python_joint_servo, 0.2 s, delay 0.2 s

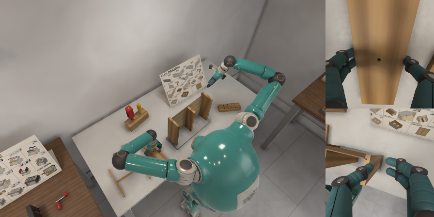R joints 140 107 -103 117 -65 78 -70, 421 -325 338, 28 23 -93, 33 -94 -13, 24, tips 0 -21 146, 12 20 146, -12 20 146. L joints 95 69 -100 122 79 -62 -12, 388 209 22, 0 0 -100, -4 100 0, 88, tips 0 53 146, 12 -52 147, -12 -52 147. Torso joints 451. Base. Camera -181 536 1403, 48 -36 -80, -61 -79 -2
right.servo_j([2.435, 1.868, -1.789, 2.048, -1.135, 1.366, -1.230])
right.gripper.move(0.024)
right.move_thumb(0.000, -0.021, 0.146)
right.move_index(0.012, 0.020, 0.146)
right.move_middle(-0.012, 0.020, 0.146)
left.servo_j([1.662, 1.200, -1.739, 2.123, 1.387, -1.086, -0.214])
left.gripper.move(0.088)
left.move_thumb(0.000, 0.053, 0.146)
left.move_index(0.012, -0.052, 0.147)
left.move_middle(-0.012, -0.052, 0.147)
torso.move(0.451)
base.move(0.000, 0.000, 0.000)

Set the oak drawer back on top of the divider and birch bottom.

right.servo_j([2.434, 1.868, -1.790, 2.048, -1.135, 1.365, -1.231])
right.move_thumb(0.000, -0.022, 0.145)
right.move_index(0.012, 0.021, 0.147)
left.servo_j([1.721, 1.247, -1.700, 2.162, 1.468, -1.142, -0.237])
left.gripper.move(0.073)
left.move_thumb(0.000, 0.010, 0.137)
left.move_index(0.012, -0.017, 0.142)
left.move_middle(-0.012, -0.016, 0.142)
